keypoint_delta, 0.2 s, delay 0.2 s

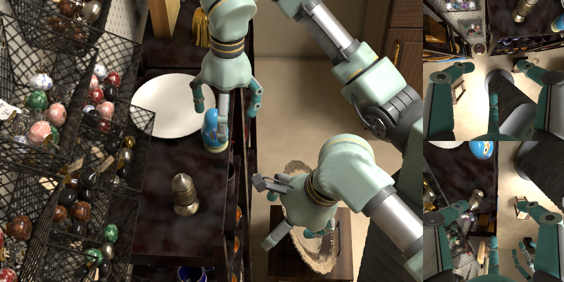R -44 962 810, -8 97 -21, 82 -5 -57, 95, tips 0 -58 147, 47 28 147, -47 28 147. L 54 1001 596, -35 92 16, -29 -27 92, 82, tips 0 55 147, 40 -23 147, -40 -23 147. Camera 1176, -6 79 62, 100 7 0

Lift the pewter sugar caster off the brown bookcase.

R506504514489490444501489483t500503500i499499500m501499500 L448549539490465519428469562t500485499i483510496m517510496
